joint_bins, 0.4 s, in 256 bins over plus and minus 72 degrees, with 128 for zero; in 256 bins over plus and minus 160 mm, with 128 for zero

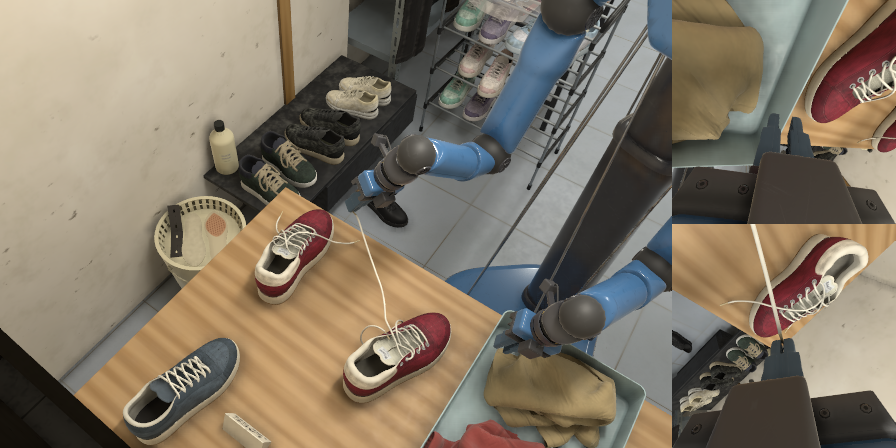R joints -4 13 117 -25 -107 -89, 542 -276 1023, 35 -39 -85, 91 -8 41, 2. L joints 0 0 118 21 -107 41, 454 139 932, 17 -35 -92, 50 -77 38, 13. Torso joints 720. Base. Camera 1045 342 2039, -35 -47 -81, -82 57 2

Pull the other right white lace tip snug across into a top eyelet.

133 127 131 131 127 126 1 100 145 118 86 128 130 35 128 128 128 128
